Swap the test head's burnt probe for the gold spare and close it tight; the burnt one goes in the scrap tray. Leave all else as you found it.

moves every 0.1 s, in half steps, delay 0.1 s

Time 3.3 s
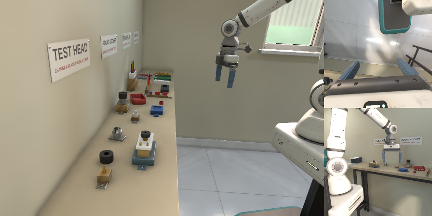C520 R571553487499600501517501402110e637447440

hold
B503500500
B512500500
B525500500
B535500500
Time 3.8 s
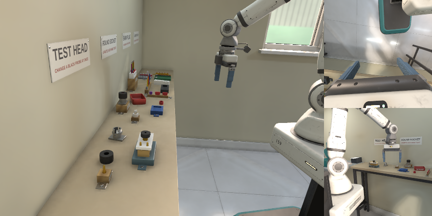C520 R567553486499600500517501402110e632447439

B542500500
B546500500
B546500500
B542500500
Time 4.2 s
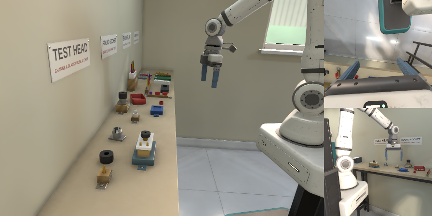C520 R549553483499600501517501402110e615447436

B534500500
B522500500
B510500500
hold
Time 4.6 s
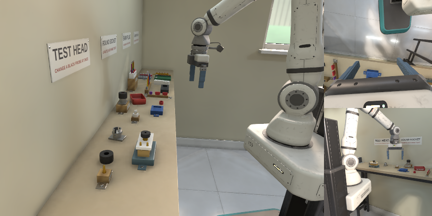C520 R539553481499600501517501402110e605447435

hold
hold
R487502476500502500460
R475504451500504500460
